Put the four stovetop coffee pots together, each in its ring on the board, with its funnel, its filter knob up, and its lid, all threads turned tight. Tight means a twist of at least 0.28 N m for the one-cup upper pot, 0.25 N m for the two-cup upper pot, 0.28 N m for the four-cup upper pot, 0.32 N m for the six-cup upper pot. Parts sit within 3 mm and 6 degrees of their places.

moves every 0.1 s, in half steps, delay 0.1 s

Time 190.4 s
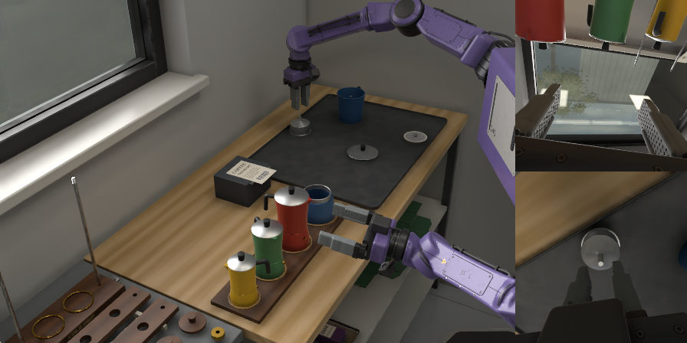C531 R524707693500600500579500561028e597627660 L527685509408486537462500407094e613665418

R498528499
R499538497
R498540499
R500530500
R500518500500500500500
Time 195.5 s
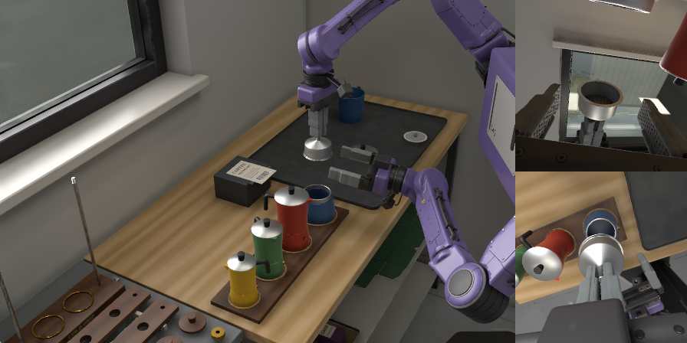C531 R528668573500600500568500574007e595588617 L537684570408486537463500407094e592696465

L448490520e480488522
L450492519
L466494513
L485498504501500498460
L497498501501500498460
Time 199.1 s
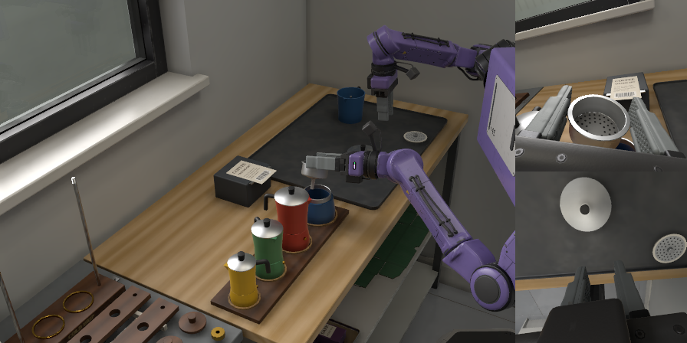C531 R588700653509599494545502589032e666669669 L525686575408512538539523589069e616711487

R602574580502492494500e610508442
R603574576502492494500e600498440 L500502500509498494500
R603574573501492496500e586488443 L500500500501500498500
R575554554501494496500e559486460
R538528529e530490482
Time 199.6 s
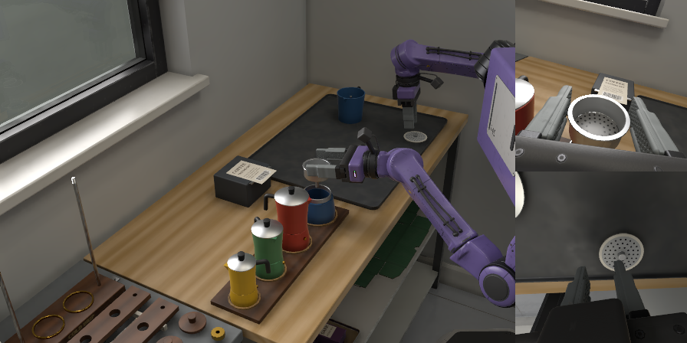C531 R609715669512599494540501592032e684670657 L525688575408514537538500593069e618712490

Re507496497 L498500499
R502500501
hold
hold
hold
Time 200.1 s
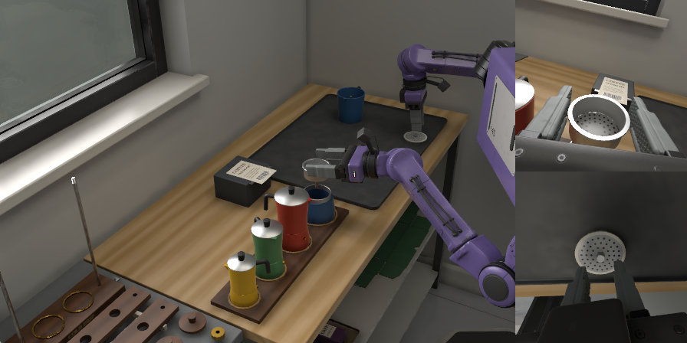C531 R614719672513599494538500592032e688669655 L525688575408514537538500593069e618712489

hold
R499500502 L502500501
hold
hold
hold
hold
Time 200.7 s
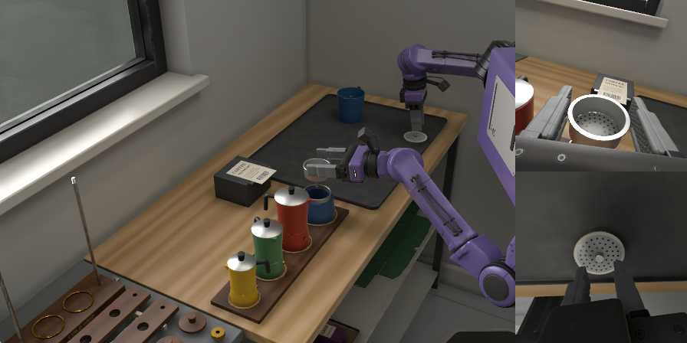C531 R614719673513599494538500592032e688669655 L525687575408514537538500593069e618712490

R500524500e504494501 L498514499502500501500
R500546500e501486506 L497528501
R501544498e503482507 L499546502502500501500
R500524500e504484505 L500556500
Re503492502 L501564498
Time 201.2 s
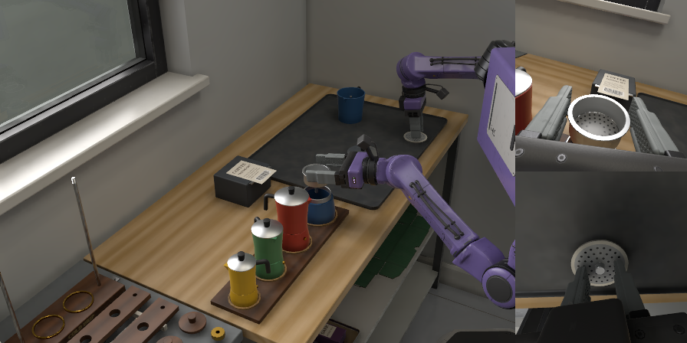C531 R614726673514599494538500592032e688666656 L525695575408513537538499593069e621712489

L501562498
L500548500
R500500500 L500532500
L500514500
L500508500
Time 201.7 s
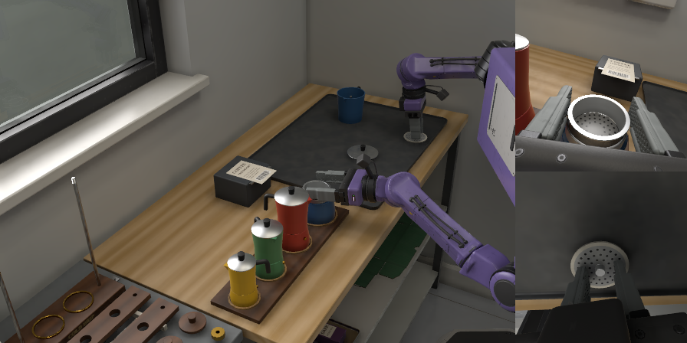C531 R614726672513599494538500592032e688666657 L525705575408513538538499593069e623713487

hold
R500500500500500500468 L500502500500500500525
hold
hold
hold
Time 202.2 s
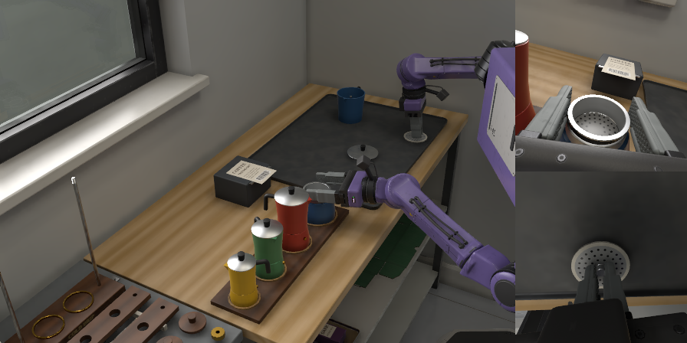C531 R614726673513599494538500592010e688666656 L525705575408513538538499593069e624713487

hold
hold
R500496500 L505498496e511502502
R496484495e502480508 L535500485499500497500
R489470488e496460519 L568504472497500493500
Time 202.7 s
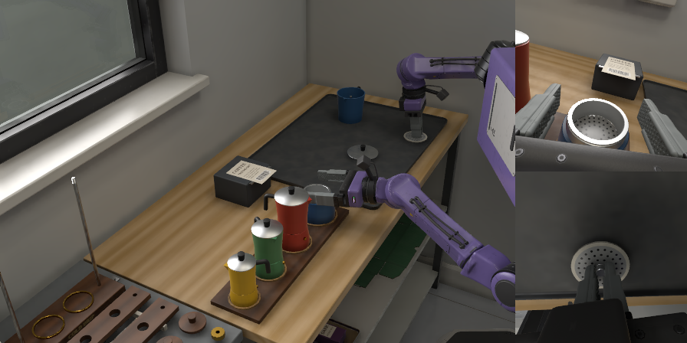C531 R614726673513599494538500592010e688666656 L525705575408513537538499593094e624713487

R468460468500498500500e479456534 L587526465494500488500
R445456445500496500500 L580546468492500487500
R423454422 L551542479495500489500
R409456410500496500500 L521522490
R405456402499494502500 L504506498
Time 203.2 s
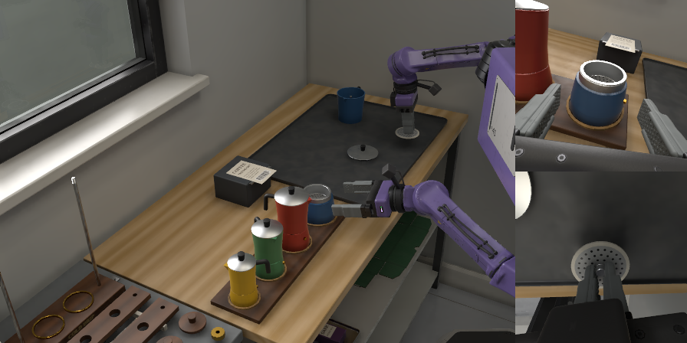C531 R600715659514599496536499593010e676655668 L541712568410522537538500593094e637715479

R404454400e380470553
R405454398499494502500e366470543
R405454398
R405458395499494502500
R406462394
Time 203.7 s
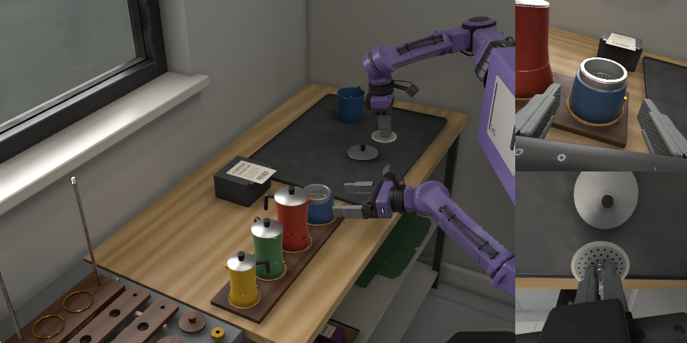C531 R581706638514599496532499595010e652648677 L541712568410522537538500593094e637715479

R405466391497494501500
R405472391
R405478388499494502500
R406482386e363458434
R407488385498494503500e374472425
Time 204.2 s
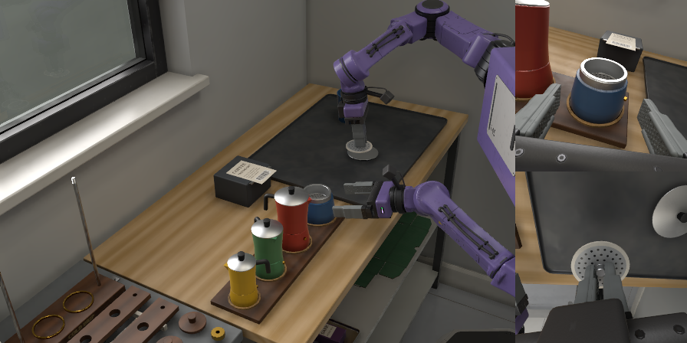C531 R557699610515599497528499596010e609631669 L541712568410522537538500593094e637715479

R410494384498494503500e384480415
R410500384498494503500e390486402
R411506383498494503500e400494395
R412512381499494502500e409506386
R418516390e424516389
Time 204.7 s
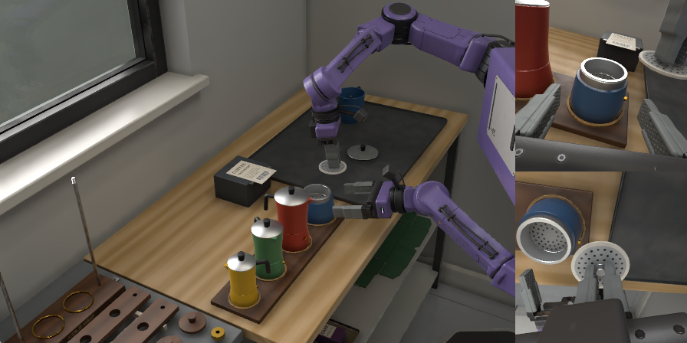C531 R536700583515599497523499597010e583629646 L541712568410522537538500593094e637715479

R445512425498498503500e453512424
R472506466
hold
hold
hold
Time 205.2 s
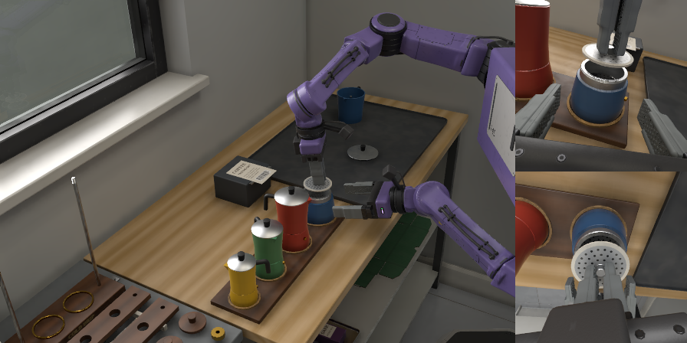C531 R530701574514599496522500598010e577630636 L541712568410522537538500593094e637715479

hold
hold
hold
R498500499
R498500499
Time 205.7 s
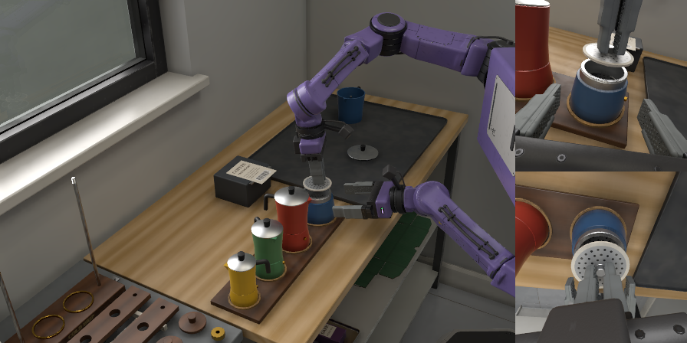C531 R529701574514599496522501598010e577630636 L541712568410522537538500593094e637715479

L500500500
hold
hold
R500512500
R500526500
R500530500
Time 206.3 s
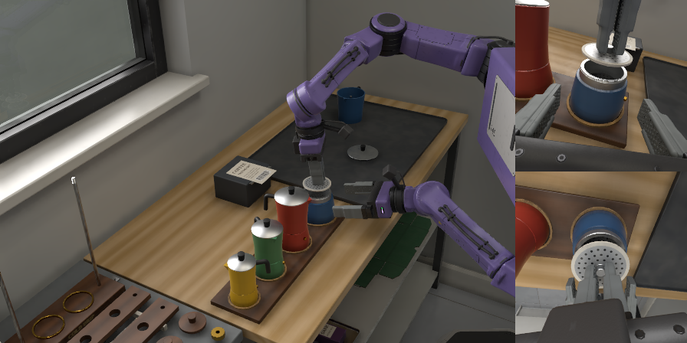C531 R529702573514599496522501598010e577631636 L541712568410522537538500593094e637715479

R500522500
R502514501
R502508501
hold
R500500500500500500521
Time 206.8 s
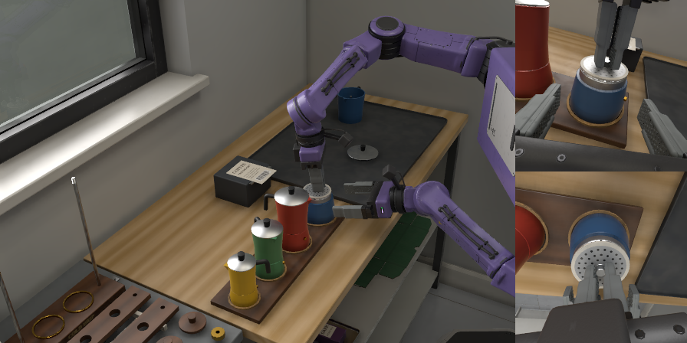C531 R529707574514599496522500598010e577633636 L541712568410522537538500593094e637715479

hold
R500500500
hold
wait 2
R500496500
R502482504
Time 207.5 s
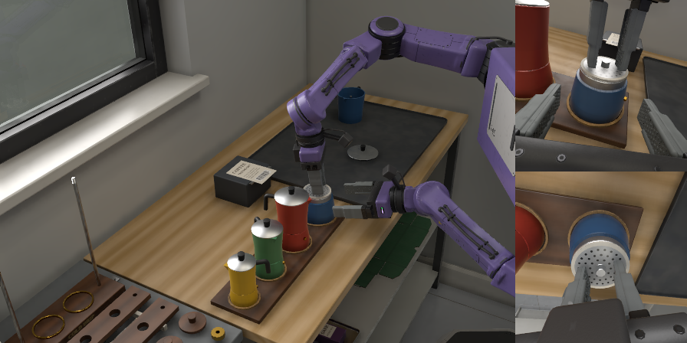C531 R529707574514599496522500598031e577633636 L541712568410522537538500593094e637715479

R504466512502502501500e508488513
R512460540502508501500e523482538
R521464568502516501540e539484563
R530470601501522503540e557480583
R536476620501528503540e573486594
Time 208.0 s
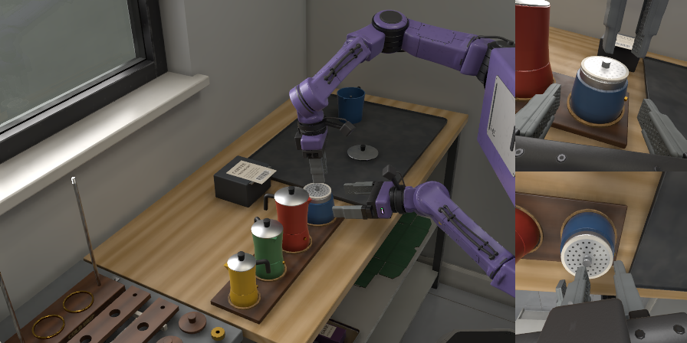C531 R531700580513599497526500596036e581630642 L541712568410522537538499593094e637715479

R538478631501530503527e585494595
R540478632502530501500e593504591
R540478632503530502500
R539478634503530502500
R539480634503530502500
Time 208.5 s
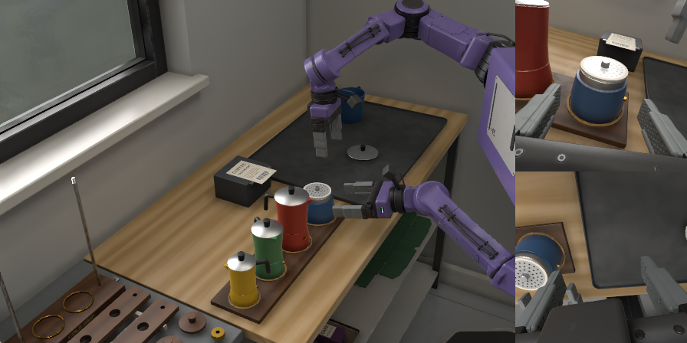C531 R540695609508599494548501588094e600629663 L541712568410522537538499593094e637715479

R540482635504530501500
R542486633504530501500
R542490633504530501500
R540496635503530502500
R539500637503530502500
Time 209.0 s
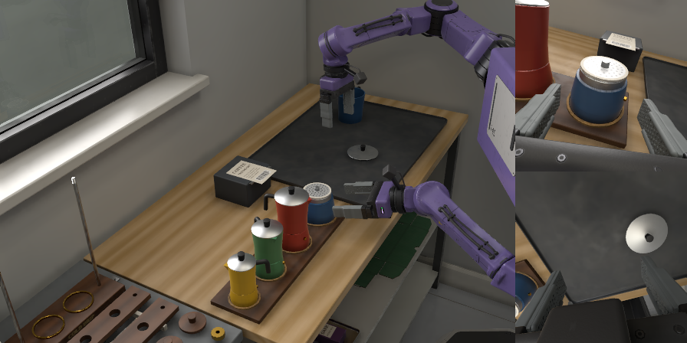C531 R550691643504600495569501572094e628636676 L541712568410522537538500593094e637715479

R539506637504532501500
R540508635504532501500
R540514635504530501500
R540518635506530502500
R540524635504530501500e539520500
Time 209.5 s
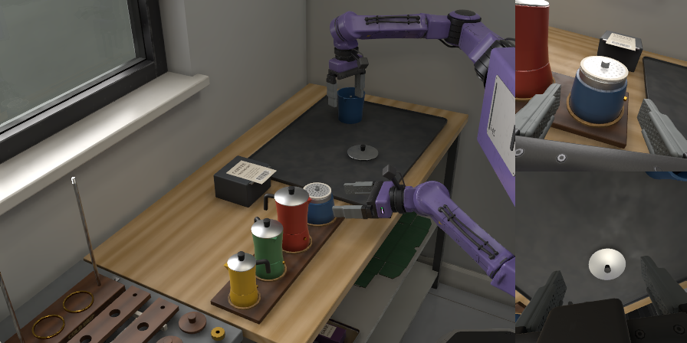C531 R558692671502600496583501555094e641644678 L541712568410522537538500593094e637715479

R540528635506530499500
R540532635506530499500
R537532625506528502500
R526522586504520501500
R513510541
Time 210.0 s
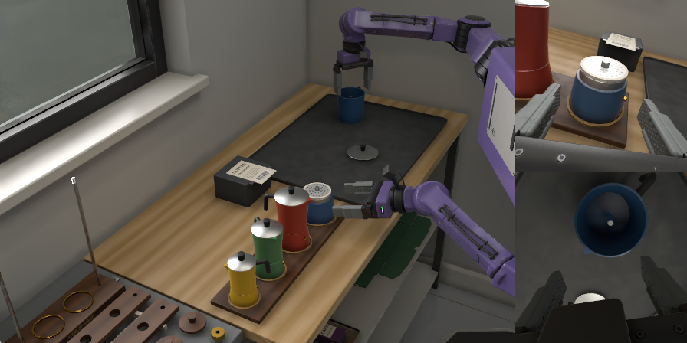C531 R568699704500600498595501532094e647648678 L541712568410522537538500593094e637715479

hold
hold
hold
R500522500
R500544500
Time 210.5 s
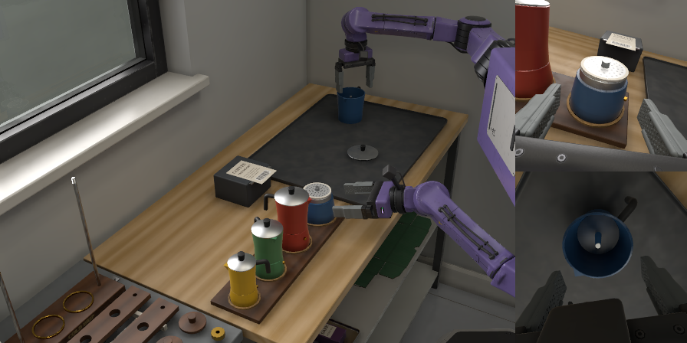C531 R569700706500600500595500530094e647648678 L541712568410522537538500593094e637715479

R499554504
R498548511
R492532522
R490516532
R491506528
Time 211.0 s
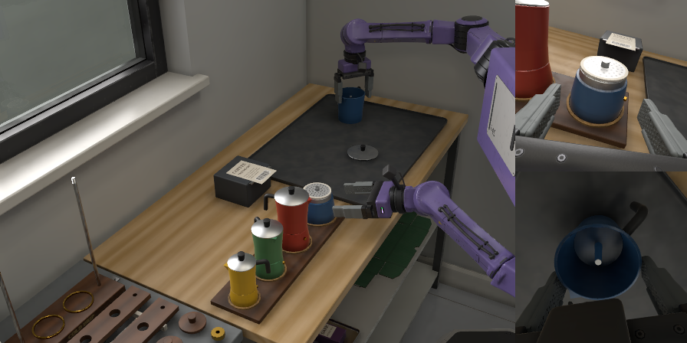C531 R568710708500600499595500530094e646647678 L541712568410522537538500593094e637715479

R495500514502500501460
R501500503502500501460
R501498498502500501460
R500498500500500500490
R500496500500500500490
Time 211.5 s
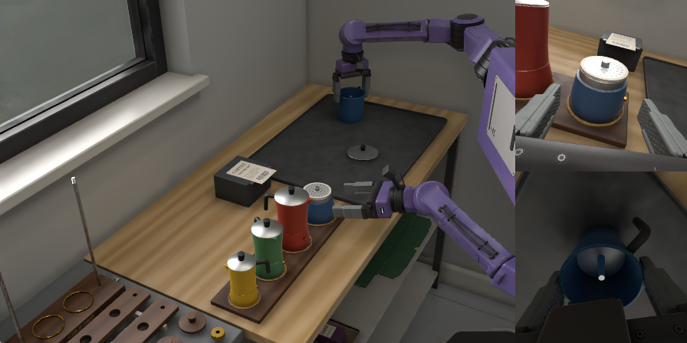C531 R567710712500600500595500530091e643646678 L541712568410522537538500593094e637715479

R498484496500496500490
R496470488500488500500
R491460467500468500500
R486458447500446500500
R479462425500424500500
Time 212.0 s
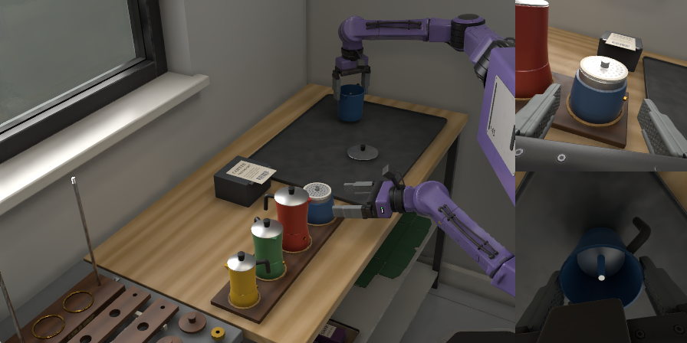C531 R566707710500600500592500538091e644646678 L541712568410522537538500593094e637715479

R475464412500410500500
R473466406500402500500
R474466404500400500500
R474466404498400499500
R474468404498400499500
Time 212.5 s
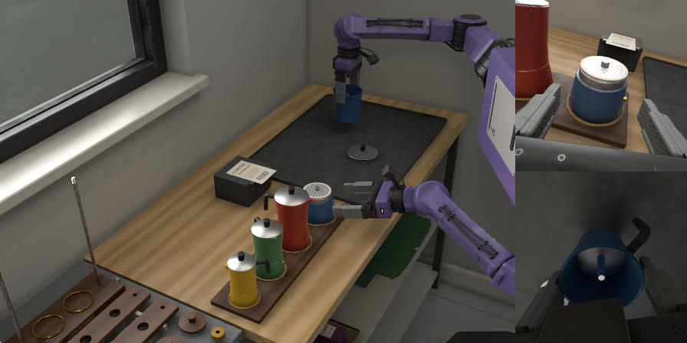C531 R561699690500600500546500589091e644646678 L541712568410522537538500593094e637715479

R474468404498400499500
R474468404500400500500
R474466404500402500500
R474468404500402500500
R474470404500402500500
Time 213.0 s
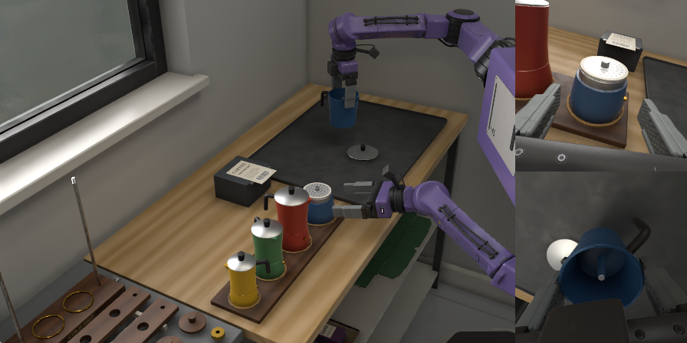C531 R554691666500600500459500591091e636641678 L541712568410522537538500593094e637715479

R474474404499400502500
R473476406499402502500
R474478407500402500500
R475478405500402500500
R474480404500400500500
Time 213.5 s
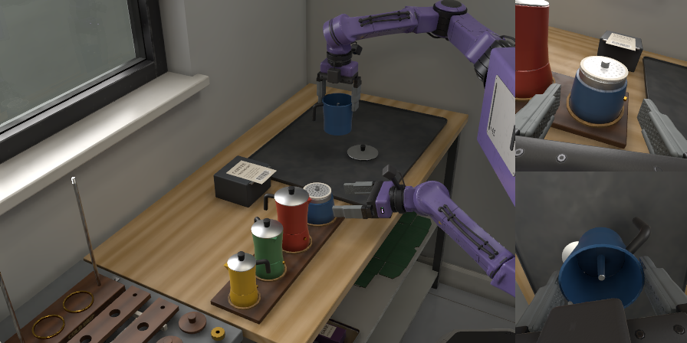C531 R548685644500600501406500534091e624633675 L541712568410522537538500593094e637715479

R474484404500400500500
R473486406500402500500e436482473
R473488406499402502500e437488471
R474490407497402501500
R474492407499402502500
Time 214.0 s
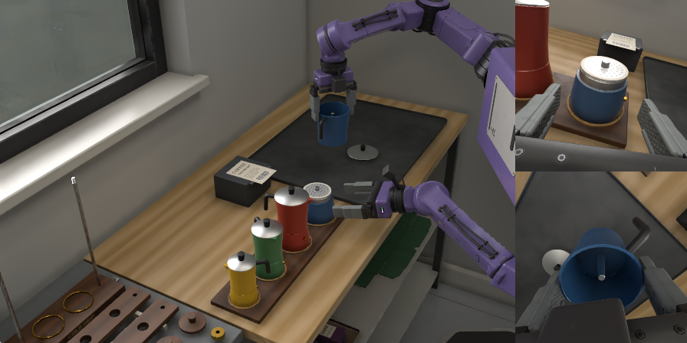C531 R542683624500600501407501463091e612628670 L541712568410522537538500593094e637715479

R473494406500402500500
R474496404500402500500
R473498406500400500500e435506450
R473500406499400502500
R474500407499402502500
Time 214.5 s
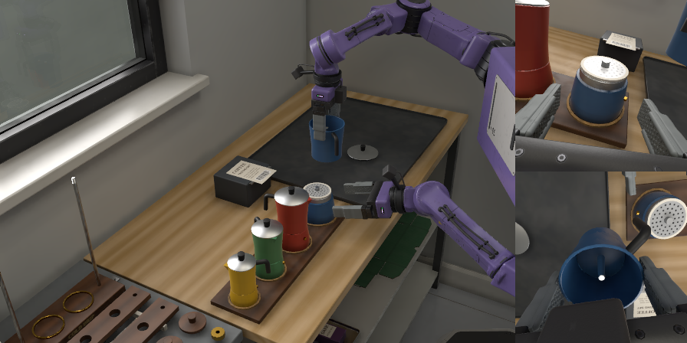C531 R536682602500600501463501407091e597626659 L541712568410522537538500593094e637715479

R473498406497402501500
R474500407497402501500e442520436
R474508411499408502500e447530436
R477516421499418502500
R485514448499446502500
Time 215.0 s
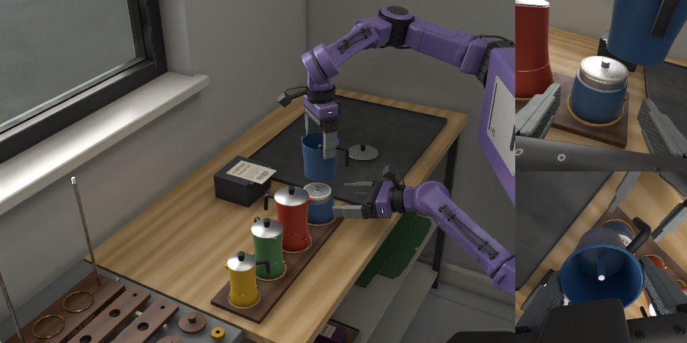C531 R529683578500600500547500412091e581631642 L541712568410522537538500593094e637715479

hold
hold
hold
hold
R499514502 L472506510
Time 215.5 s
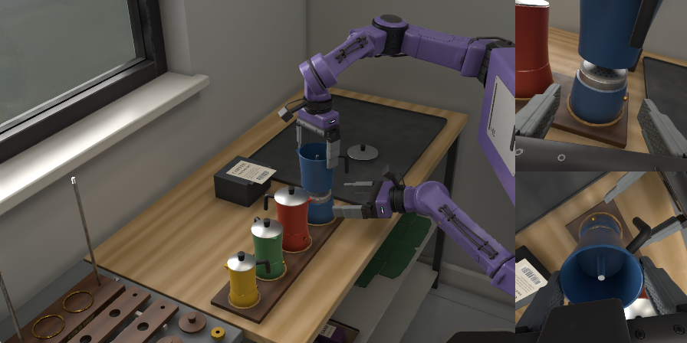C531 R528685574500600499561500421091e579632641 L541712568410522537538500593094e637715479

R500530500 L444514522
R499540502 L425518531e446494540
R499534502 L428520530
R502524501 L449514521
R502514501 L473506511
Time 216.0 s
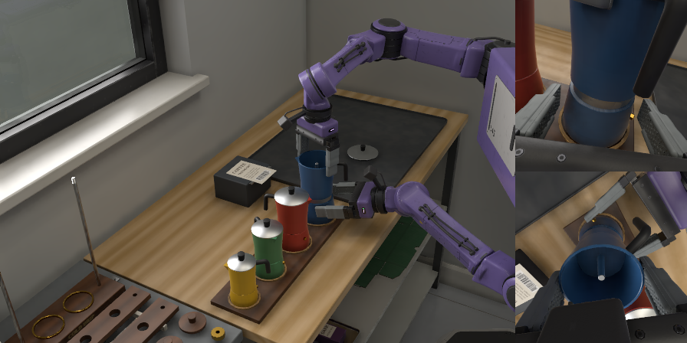C531 R528692574500600499561499421091e579636641 L528715574410522537538500593094e626714487

hold
L497500501498500499460
L500502500498500499460
L500500500500500500460
L500500500500500500490
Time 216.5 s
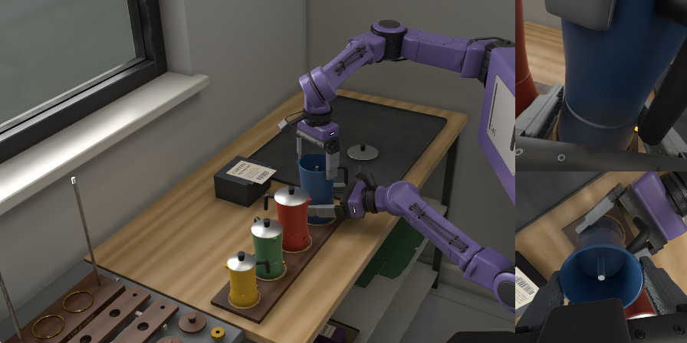C531 R528693574500600499561500421091e579636641 L526716575410523537538500593088e625713487

R500502500503508499500 L500500500500500500490
R500502500501546498500e499492497 L500500500500500500490
R500502500500590500500
R500502500502618501500e502470497
R501502498500628500500
